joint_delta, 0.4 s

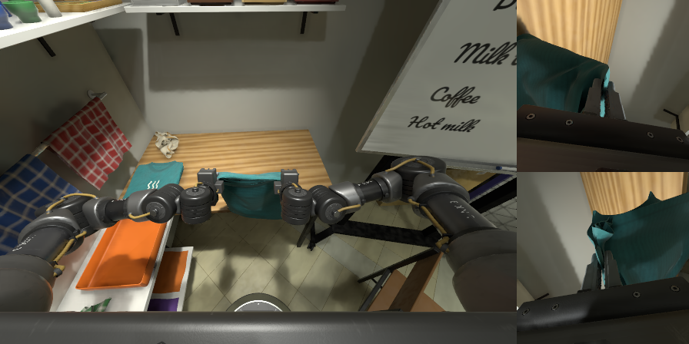R joints 70 25 -108 127 17 -100 -1, 528 -94 342, 86 0 -51, -51 0 -86, 7. L joints 52 37 -79 131 -12 -94 3, 530 156 343, 86 0 -51, 51 0 86, 8. Torso joints 936. Base. Head 0 49. Camera 129 0 829, 66 0 -75, 0 -100 0

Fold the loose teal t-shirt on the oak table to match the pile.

R372506585447568546354497 L390485562447588545361499 B500500500
